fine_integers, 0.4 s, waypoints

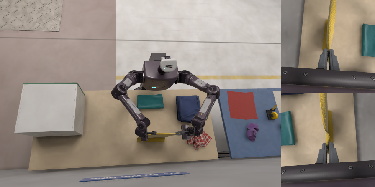R 561 -140 1267, 0 33 -94, 100 -1 0, 4. L 564 118 1268, 0 -44 -90, -100 1 0, 4. Base. Camera 697 -346 2686, -32 12 -94, 5 99 10
56076,-13998,126709,-20531,-20280,-3467,438,56373,11789,126753,19637,-19774,4523,402,0,0,0

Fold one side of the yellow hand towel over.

50536,-13967,121552,-20511,-20296,-3428,0,50832,11935,121587,19653,-19764,4491,174,0,15,4
